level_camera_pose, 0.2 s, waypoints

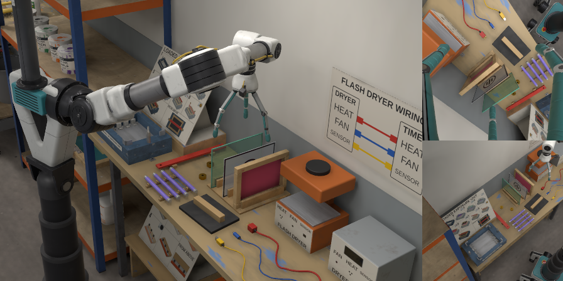R 116 976 1748, 0 100 -1, -79 0 61, 175, tips 0 -96 200, 83 48 200, -83 48 200. Base. Camera 1331, 1 50 86, 100 -1 0
R529744687500600499421500561175t500500500i500500500m500500500 B500500500

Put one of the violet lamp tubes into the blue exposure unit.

R529744687500600500421500562175 B504555562
